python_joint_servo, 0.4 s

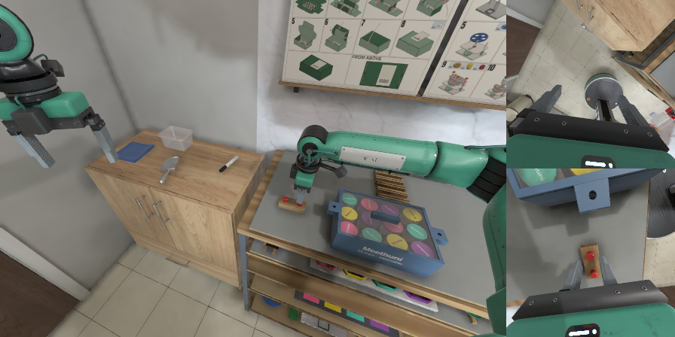R joints 88 48 -93 107 -93 86 -3, 567 -230 79, 1 0 -100, -88 48 -1, 34. L joints 129 55 -106 109 116 -99 53, 500 284 333, 0 0 -100, 0 -100 0, 110. Torso joints 617. Base. Camera 140 -11 569, 76 -10 -64, -14 -99 0
right.servo_j([1.530, 0.839, -1.618, 1.859, -1.632, 1.502, -0.051])
right.gripper.move(0.034)
left.servo_j([2.257, 0.957, -1.848, 1.907, 2.030, -1.720, 0.930])
left.gripper.move(0.110)
torso.move(0.617)
base.move(0.000, 0.000, 0.000)

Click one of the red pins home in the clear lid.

right.servo_j([1.528, 0.839, -1.646, 1.856, -1.640, 1.473, -0.058])
